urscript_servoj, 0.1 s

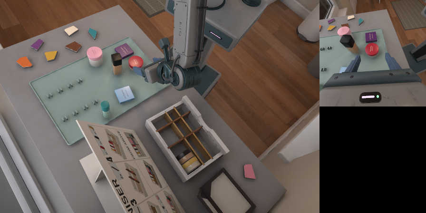R joints -3 50 24 103 -53 81 -12, 486 23 76, -21 -73 -65, -95 30 -2, 74. Torso joints 530. Camera 904 291 721, -44 -18 -88, -60 78 14
servoj([-0.0559, 0.8811, 0.4229, 1.8051, -0.9303, 1.4131, -0.2089])
rq_move(83)
set_torso([0.530])

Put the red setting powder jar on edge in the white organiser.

servoj([-0.0426, 0.9170, 0.3992, 1.8120, -0.9585, 1.3748, -0.2021])
